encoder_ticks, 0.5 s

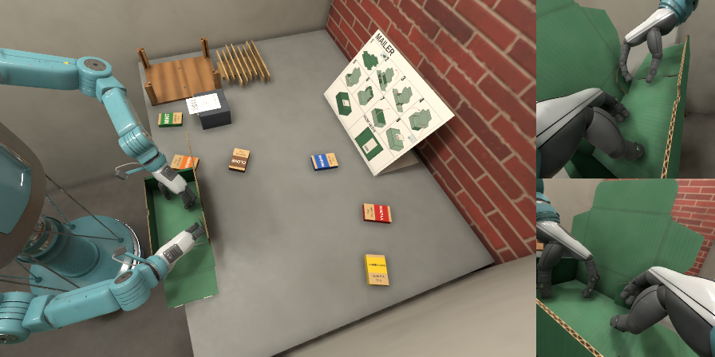R joints 32 13 -8 86 61 -57 -17, 593 -114 817, 10 60 -79, 87 33 36, 34, tips 15 22 125, 21 72 125, 4 71 125. L joints 72 23 -80 90 46 -53 45, 553 0 799, -6 -16 -99, -87 49 -2, 54, tips 15 -12 125, 21 -82 125, 4 -80 125. Torso joints 244. Base. Camera 757 -407 1617, 10 49 -87, 99 -11 5
2407,2194,1959,3031,2745,1399,1858,34,15,22,125,21,72,125,4,71,125,2866,2313,1138,3068,2568,1451,2560,54,15,-12,125,21,-82,125,4,-80,125,244,0,0,2048

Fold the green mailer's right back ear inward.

2412,2232,1974,3033,2758,1356,1885,26,15,30,124,21,69,125,4,69,125,2863,2307,1125,3047,2582,1461,2553,61,15,-11,124,21,-82,125,3,-91,128,244,0,0,2048
